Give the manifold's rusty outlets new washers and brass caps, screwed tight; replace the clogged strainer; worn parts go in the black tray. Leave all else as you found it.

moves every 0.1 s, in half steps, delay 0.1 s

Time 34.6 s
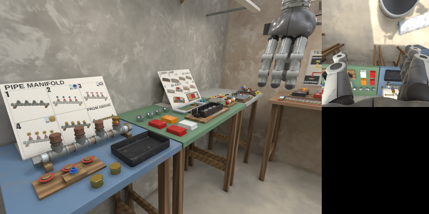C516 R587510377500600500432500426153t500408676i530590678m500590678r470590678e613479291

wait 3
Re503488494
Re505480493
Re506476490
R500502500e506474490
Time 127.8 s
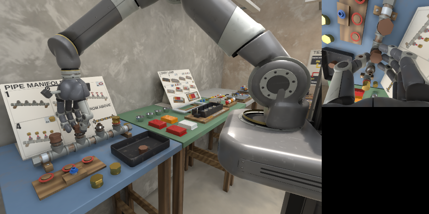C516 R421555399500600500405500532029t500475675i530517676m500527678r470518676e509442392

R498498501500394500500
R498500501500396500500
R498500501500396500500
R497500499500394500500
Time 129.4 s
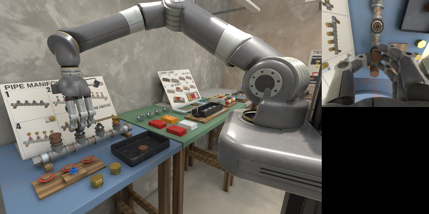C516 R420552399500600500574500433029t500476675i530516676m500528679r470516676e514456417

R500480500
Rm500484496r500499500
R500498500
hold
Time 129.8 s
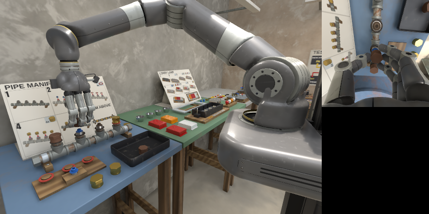C516 R421548399500600500574500433029t500476675i530516676m500528679r470516676e515454416

hold
hold
R509496500500546500500e505466468
R520492498500592500500e509432431
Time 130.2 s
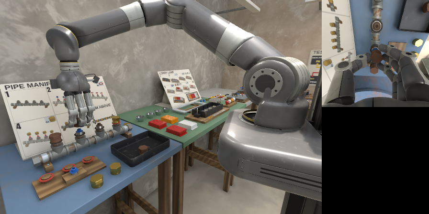C516 R421549399500600500564500423029t500477675i530516676m500528679r470515676e515451414

R533486493500606500500e516418410
R545490495500606500500e524422404
R555494496500604500500e528432413
R562498495500600500500t500510497i500499500m500483495e536446438
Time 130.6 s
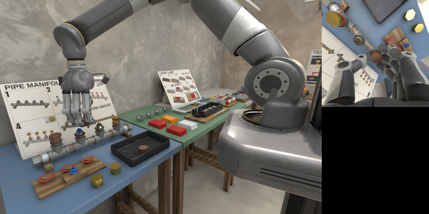C516 R430547397500600500489500401029t500477675i530516676m500528679r470515676e520435394

R569502493500600500500
R577508493500600500500
R577512491499602498500
R577516491499602498500
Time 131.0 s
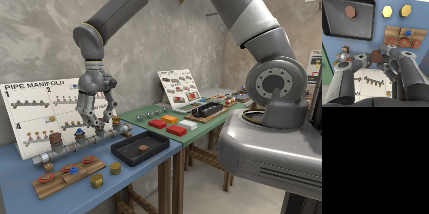C516 R447549396499600500422500437028t500477675i530515676m500528679r470515676e529426385

R573524491499600498500
R570528490500598500500
R562534492500598500500
R554540494499598498500
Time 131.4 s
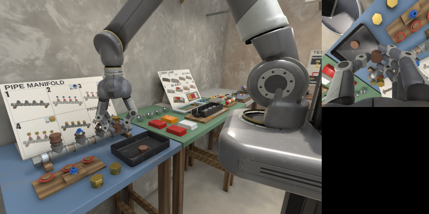C516 R462555394499600500400499509028t500477675i530515676m500528679r470515676e536421378

R545546495499596498500
R533552497500594500500m500482494
R523554496500588500500
R512550498500560500500
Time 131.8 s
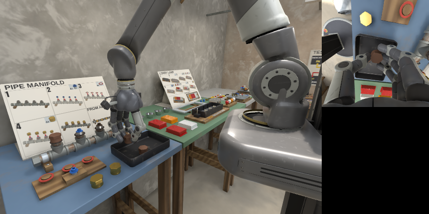C516 R470566393500600500430500572028t500477675i530515676m500528679r470515676e532422376

R503544501500528500500
R500538500
R500532500t500508498m500486496
R502520499t500503499m500495499
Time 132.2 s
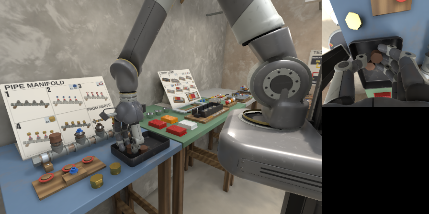C516 R470575393500600500440500580029t500476676i530515676m500528679r470515676e526426378

Rt500499500i500501500m500501500r500501500
Rt500498500i500502500m500502500r500502500
Rt500497500i500504500m500503500r500504500
Rt500496499i500505500m500504499r500505500
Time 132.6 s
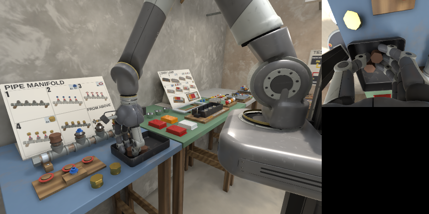C516 R470576393500600500440500580033t500474676i530516676m500530680r470516676e525426378

Rt500491500i500513501m500506499r500512501
Rt500493500i500513502m500502499r500512502
Rm500499500r500510502
Ri500506501r500506501
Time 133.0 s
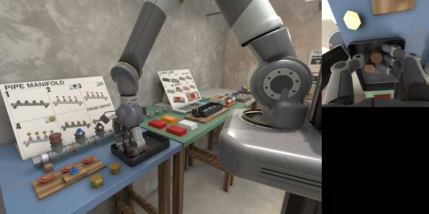C516 R470576393500600500440500580044t500467676i530529678m500534679r470529678e525426378

hold
Rm500499499
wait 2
R500482500
R500464500500502500500
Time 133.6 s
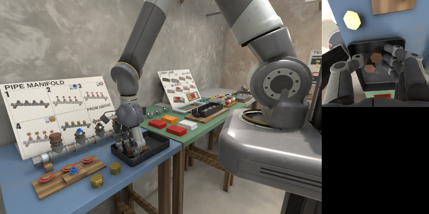C516 R470576393500600500440500580042t500466676i530532678m500532678r470532678e525426378

R498460501500512500500
R493464499500528500500t500498500i500502500m500502500r500502500
R476468498500554500500
R457468492500578500500
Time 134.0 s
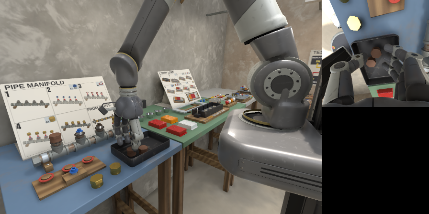C516 R469567393500600500453500588044t500466676i530532678m500533678r470532678e530423374

R431464488500588500500
R412460488500590500500
R403460486500586500500
R400460486500580500500
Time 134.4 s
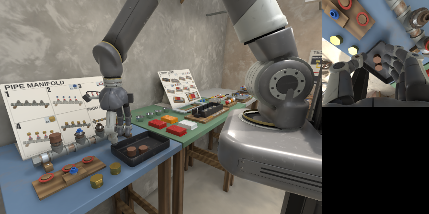C516 R455560391500600500510500599046t500465676i530534678m500534678r470534678e526424370

R397462485500576500500
R397466485500576500500e445536485
R397468485501580502500
R398470487501582502500
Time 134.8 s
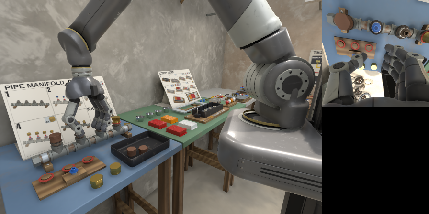C516 R430551387501600500571499571046t500465676i530534678m500534678r470534678e511434364

R404476485499586503500
R415484488499588503500
R439492493501590502500
R463500496501584502500
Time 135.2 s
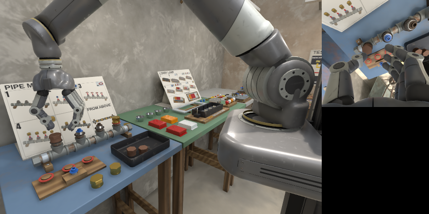C516 R410546384500600500599500511046t500465676i530534678m500534678r470534678e499445359

R483504498501552502500
R496502500
hold
hold
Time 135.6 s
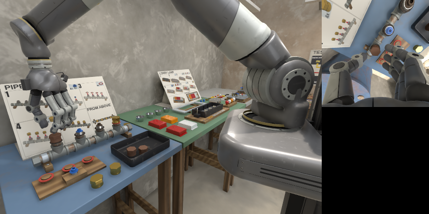C516 R407546384500600500598500479046t500465676i530534678m500534678r470534678e497447357

R500516500
R501530502500500500500
R501534502
R500530500
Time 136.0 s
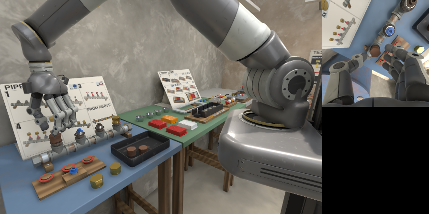C516 R407550384500600500598500479046t500465676i530534678m500534678r470534678e496448357

R500528500
R500524500
R501514502
R501504502
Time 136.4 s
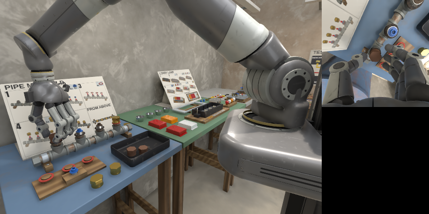C516 R407556384500600500598500480046t500465676i530534678m500534678r470534678e494450357

hold
Rt500504500i500496500m500496500r500496500
Rt500512500i500488500m500489500r500488500
Rm500489500
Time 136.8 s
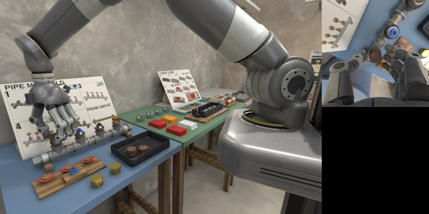C516 R407556384500600500598500480043t500466676i530532678m500532678r470532678e494450357

Rt500502500i500499500m500499500r500499500
Rt500511496i500496498m500495498r500496498
Rt500521491i500492496m500489496r500491496
Rt500529487i500486495m500484495r500485495
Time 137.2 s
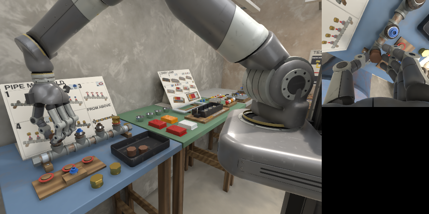C516 R407556384500600501598500480030t500473675i530524677m500526677r470524677e494450357

Rr500489497
Rt500526489i500492498m500482495r500492498
Rm500480494
Rt500525489i500497500m500479494
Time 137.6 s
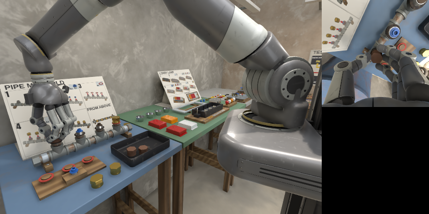C516 R406556384500600500598500480027t500477674i530511673m500527678r470510673e494451357

R506498499498498501500
R506498499498482501500
R506498499500464500500
R506498499500456500500
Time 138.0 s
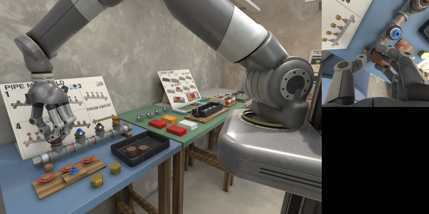C516 R406557384500600500600500493027t500478674i530509673m500528678r470509673e494450358

R507498496500452500500
R508498498501452502500
R508498498498448501500t500519492m500483495
R508498498500424500500t500506498m500494499
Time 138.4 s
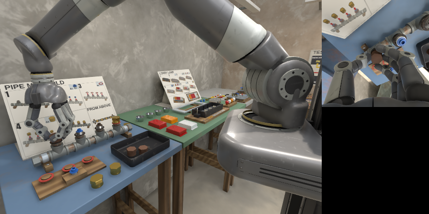C516 R406556384500600500596500528027t500478674i530509673m500528678r470509673e495449361

R507498501500402500500t500499500m500501500
R507498501500392500500m500501500
R505500502500390500500t500502499m500501500
R503500501500390500500t500503499m500499500e508496539
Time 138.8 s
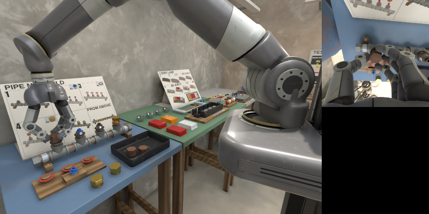C516 R406556384500600500548500588032t500474675i530509673m500529678r470509673e496448366

R504498502500390500500m500499500
R502498503500390500500t500504499
R502500503500390500500t500505499
R502500503499390498500t500506499
